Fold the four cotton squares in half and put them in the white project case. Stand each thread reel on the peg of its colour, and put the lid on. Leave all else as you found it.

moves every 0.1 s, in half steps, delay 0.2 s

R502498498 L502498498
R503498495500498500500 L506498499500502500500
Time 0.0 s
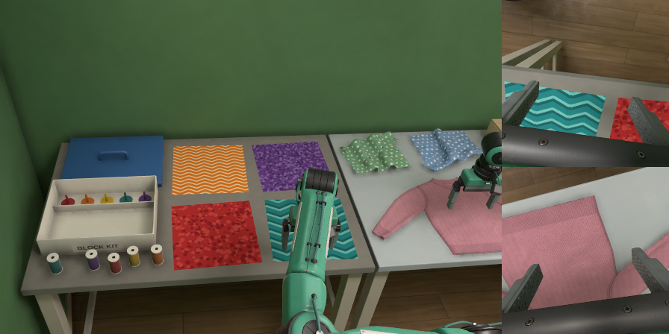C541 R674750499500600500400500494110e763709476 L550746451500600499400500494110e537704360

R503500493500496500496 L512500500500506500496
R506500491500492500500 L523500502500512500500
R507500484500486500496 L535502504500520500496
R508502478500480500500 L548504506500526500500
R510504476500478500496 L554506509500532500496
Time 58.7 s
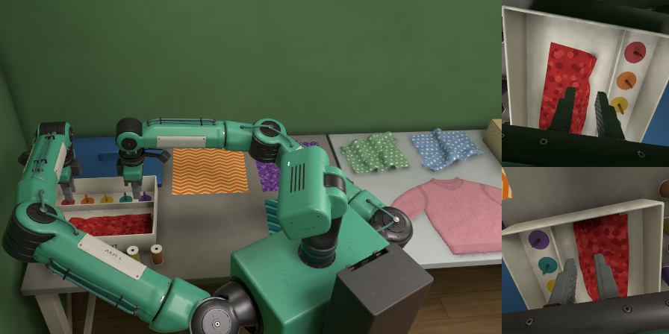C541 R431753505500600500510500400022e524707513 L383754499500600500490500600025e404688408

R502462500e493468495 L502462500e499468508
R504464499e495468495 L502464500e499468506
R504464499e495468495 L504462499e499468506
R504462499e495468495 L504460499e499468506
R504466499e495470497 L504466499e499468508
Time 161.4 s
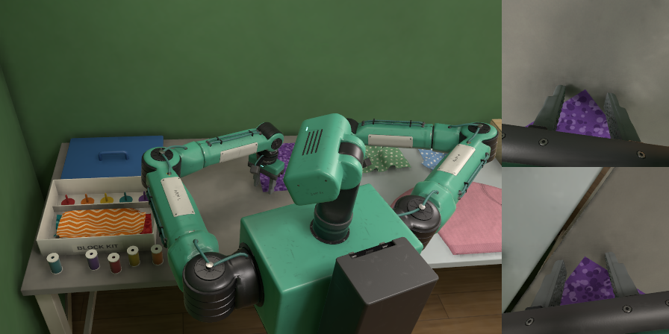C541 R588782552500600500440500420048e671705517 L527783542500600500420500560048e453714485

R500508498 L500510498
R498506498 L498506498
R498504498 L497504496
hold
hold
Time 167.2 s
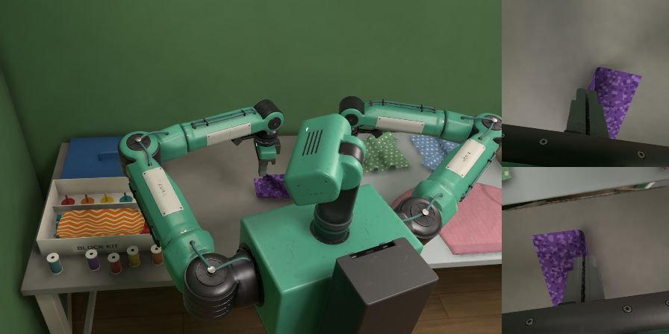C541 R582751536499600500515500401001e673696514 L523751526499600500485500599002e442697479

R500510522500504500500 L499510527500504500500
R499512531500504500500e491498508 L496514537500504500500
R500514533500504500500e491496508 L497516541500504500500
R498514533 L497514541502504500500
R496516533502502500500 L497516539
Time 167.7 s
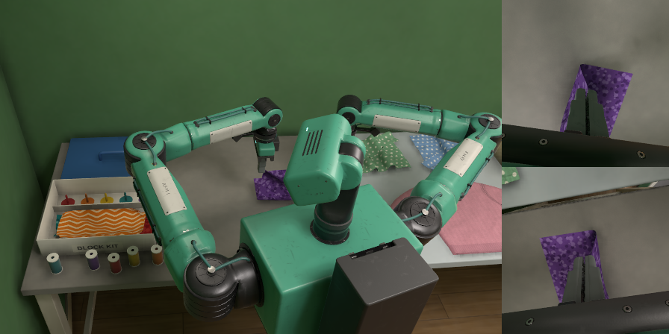C541 R582754542500600500512500401001e671697515 L522754534499600500488500599002e445698481

R496520533 L494520538500502500500
R496524533500502500500 L494526536
R494526536 L494526536
R493526532 L493526532502500500500
R495526529 L495528527
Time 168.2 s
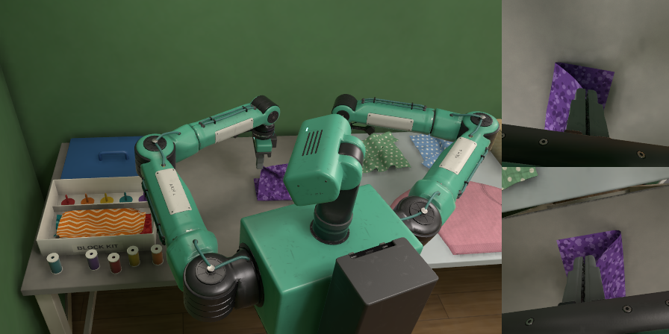C541 R582760552500600500510500401001e668698518 L521761545499600499490501599002e450702484

R496526525 L496528523
R496528521 L498528521
R495530517 L497528519e518514507
R497528515 L495528517e515512505
R498526513e489502508 L496526513
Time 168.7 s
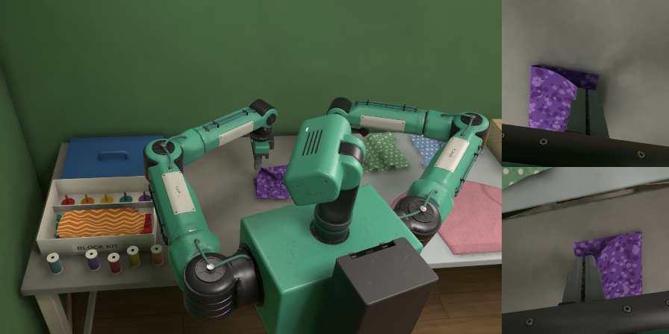C541 R580769560500600500510500401001e664700522 L521769553500600500490500599002e455708486

R497524509e489504508 L499524508
R497520505e489506508 L499522504
R499522504 L497522505
R499520504 L497520505
R498520502 L498520502
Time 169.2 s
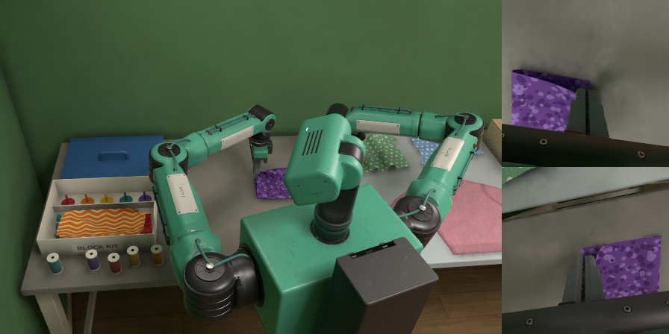C541 R580776564500600500510500401001e662702523 L520777556500600500490500599002e458711487

R498518498 L500518498
R500514498 L499516496
R500510498 L497512496
R499508496 L498508498
hold
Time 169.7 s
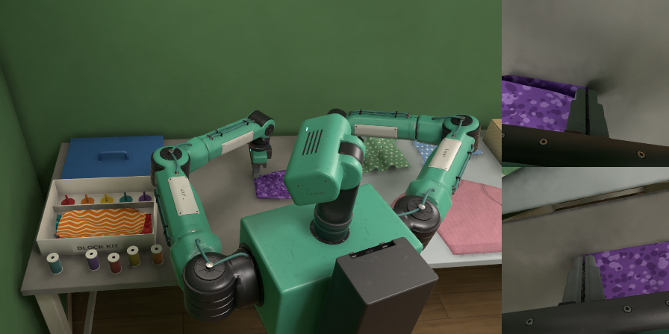C541 R580782565500600500510500401001e661704524 L520782557500600500490500599002e458714487

hold
hold
R500496498500500500506 L499496496500500500506
hold
L500498498
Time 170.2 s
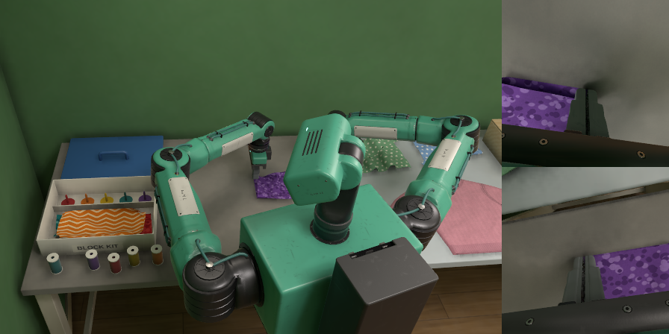C541 R580783564500600500510500401002e661705524 L520783557500600500490500599003e459715487

hold
R500498498500500500511 L500498498500500500511
R500496498 L499496496
R500490498500500500505 L499490496500500500505
R500482498 L500482498
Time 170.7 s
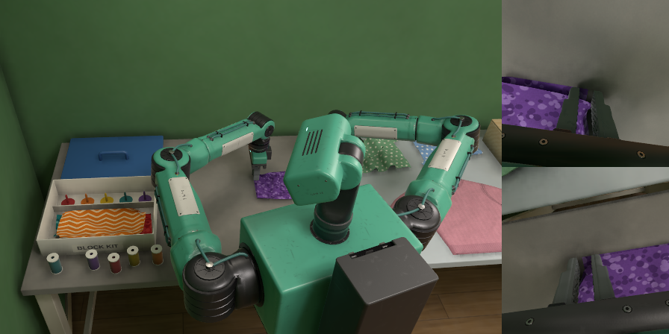C541 R580783564500600500510500401016e661705524 L520783557499600500490500599016e459715487

R499476496502500500503 L500476498
R499474496 L499474496
R500476490500506500504 L498476490502492500507
R500482480500514500500 L498482480502484498500
R503486471500522500505 L501488471500476498505
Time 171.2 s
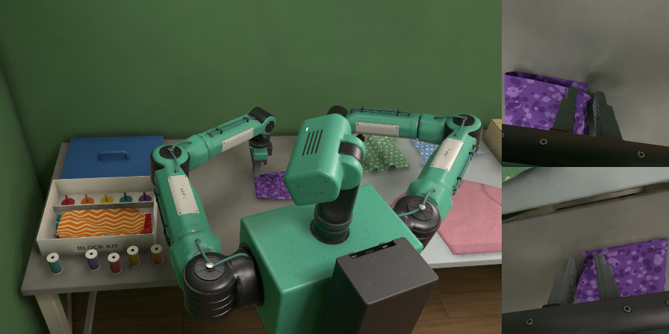C541 R580778564500600500510500400028e662704524 L520778557499600500489500599028e458713487

R504490467500528500500 L502490467500470500500e487490496
R508492464500530500505 L502492463500468500505
R507494462500530500500 L502492463500468500500
R503496461500530500504e511496492 L502496463500466500503
R503498461498530500500e511496492 L502500463500466500500
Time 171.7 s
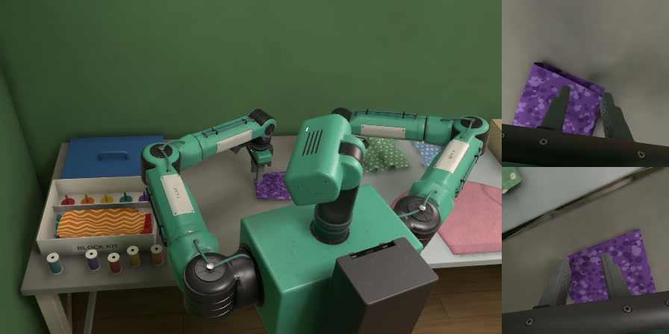C541 R582775556500600500486500401038e666703521 L521775549500600500464500593038e453710485

R503502461498532500500e511498492 L503504461500468500503
R505508460500532500500 L503508461500468498500
R505510460500532500505 L502510463500468498503
R505510460500534500500 L504512463498468500500
R504508465500530500500 L502510467498470500500
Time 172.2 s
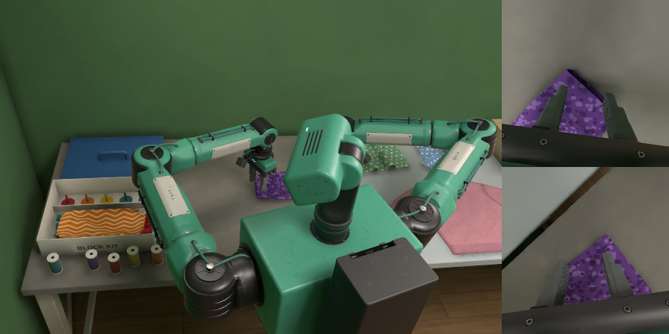C541 R583776546499600500457500410047e670703518 L521777539500600500436500577047e447710483

R503506473498522500500 L501506473500478500500
R501504484498514500500 L499502482500486500500
hold
R499498496
hold
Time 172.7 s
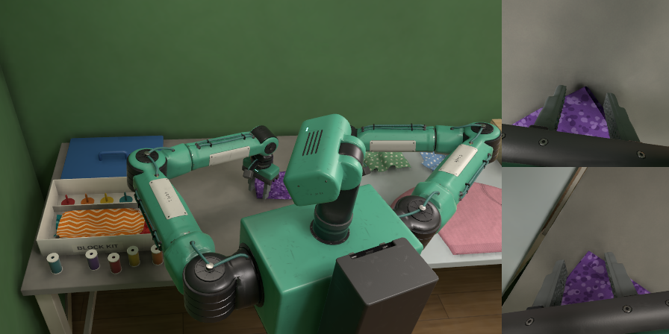C541 R584779539499600500438499421047e672704516 L522779533500600500421500562047e444712481

hold
R499502496502500498503 L499502496
R499508494 L499508496502500500503
R498514490500500500500 L497514496
R500516490 L497516494500500500500
R501514492 L499516496
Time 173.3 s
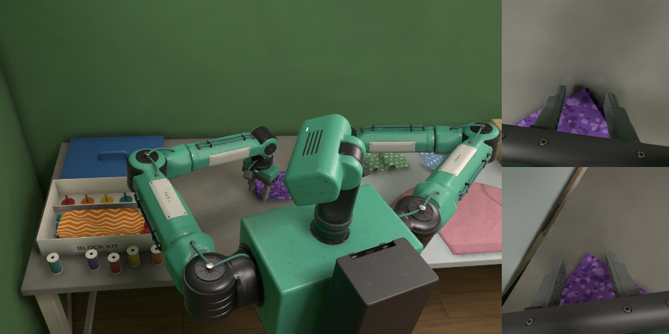C541 R584780538500600500438500421050e672705516 L522780532500600500421500562048e444713481

R499512494 L499514496
R497510496 L498512498e500502500
R500508498e493498505 L498510498
R500506498e493494505 L500506498
R500504498 L500504498
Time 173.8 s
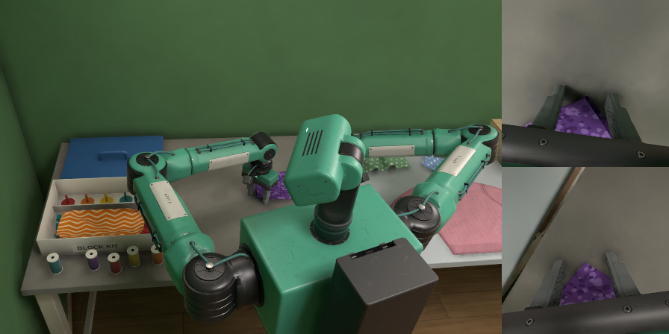C541 R584784537500600500438500421050e672707516 L522785532500600500421500562050e444715481

hold
hold
R500504498500500500490 L500502498500500500490
hold
hold
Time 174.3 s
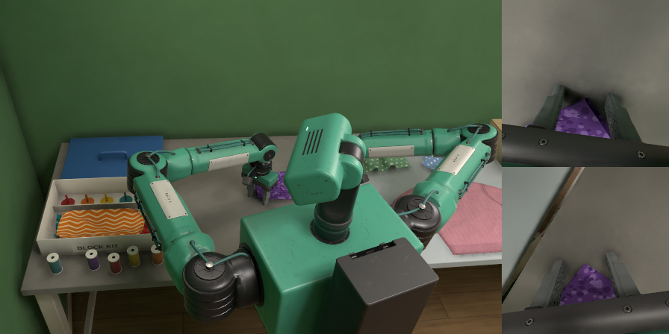C541 R584785537500600500438500421050e671706517 L522785532500600500421500562050e444714481

R500502498
R500502498500500500492 L498500498500500502492
R498502498
R498502498500500500492 L500500498502500500492
R496502499 L502502500
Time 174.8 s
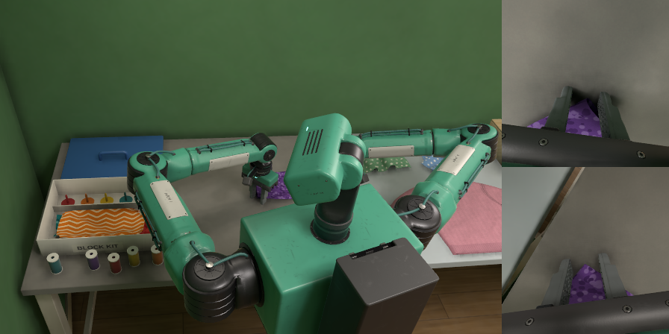C541 R584785537500600500438500421032e671706517 L522785532500600499421501562032e445714481

R493502497500500502491 L502500500500500502492
R491502497 L504500499
R494502499500500500493 L504502501502500500493
R491502497 L504502501
R491502497500500502495 L504502501500500500495
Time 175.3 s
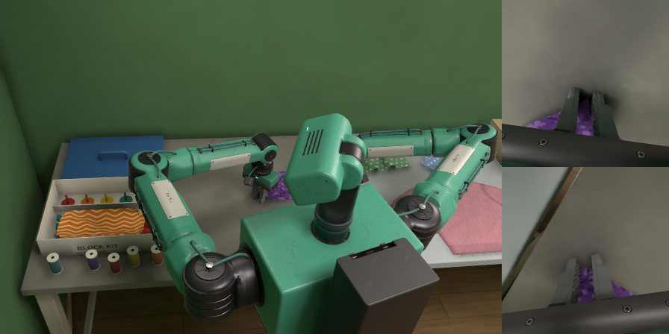C541 R584785537500600500438500421016e671706517 L522785532499600499421500562016e445714482

R492502499
L504502501
hold
R494502499
hold
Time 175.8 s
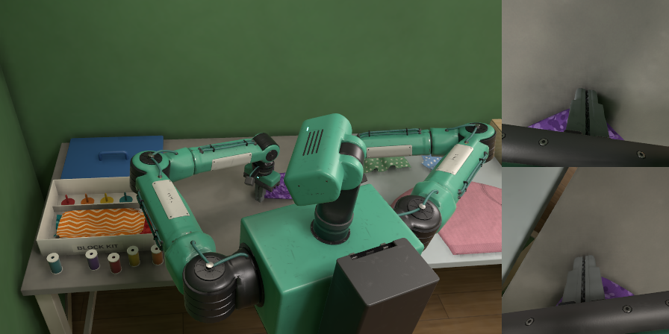C541 R583785537500600500438500422002e670706518 L523785532499600499422500562002e446714482

hold
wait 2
R496498501 L500496500
R496492503 L500490500502502498500
R496480503 L500480500502504500500
R498470500 L498470500502506500500
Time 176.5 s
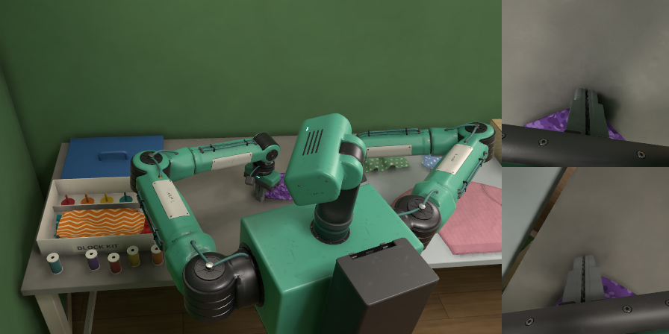C541 R582785537500600500438500421002e670706518 L524785532500600499422500562002e446714482

R500464500 L498462502500508500500
R501460504 L498460502500510500500
R499454504 L498456502500510500500
R498452502 L496452503500508500500
R496448501500498500500 L496448501500506500500
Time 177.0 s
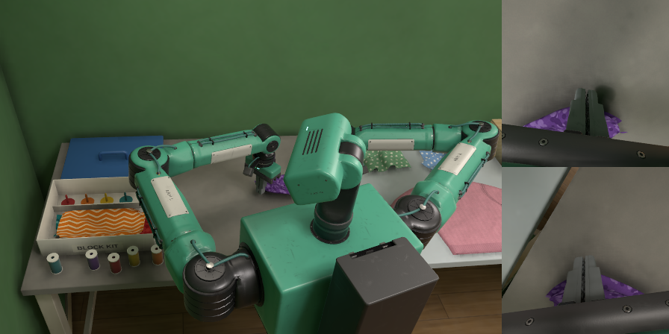C541 R582776538499600500438499421002e671704517 L523776533500600500427500568002e446710482

R496442501500496500500 L494444499500506500500
R496440499502494498500e496474501 L494438499500506500500
R493438497 L493438497500506500500e499464496
R491436497500496500500 L491436497500506500500
R489436496500494500500 L489436498500504500500
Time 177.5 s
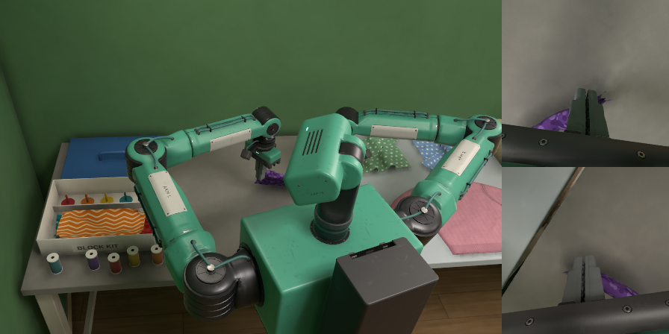C541 R581761539500600500441500419002e671699516 L522761534500600500431500572002e445704481

R482442491 L481440495500506500500
R471444487 L470444493500508500500
R460446481500502500500 L460446491500508500500
R453448478e461462521 L454448490500510500500
R455454477500502500500e459462520 L453456488500510500500
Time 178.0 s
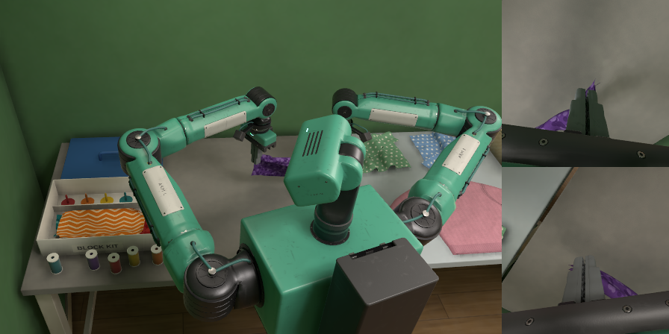C541 R576744537500600500443500418002e668693518 L517745534500600500436500576002e442695479

R462460478500502500500e461476519 L459462489500508500500
R473472485500502500500e472484513 L472472493500506500500
R484484491 L483482495
R493492493
L497496496
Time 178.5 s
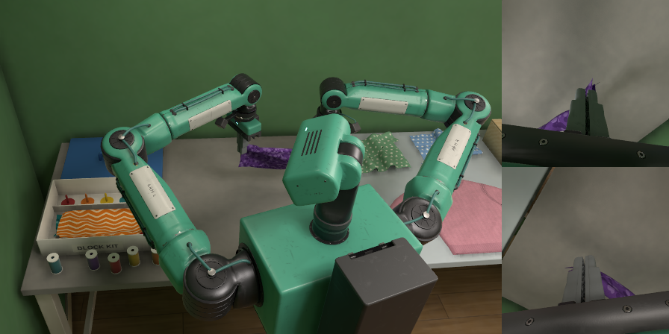C541 R566734533500600500441500419002e658685522 L506735532500600500441500581002e435690473

hold
hold
hold
R498498498
hold
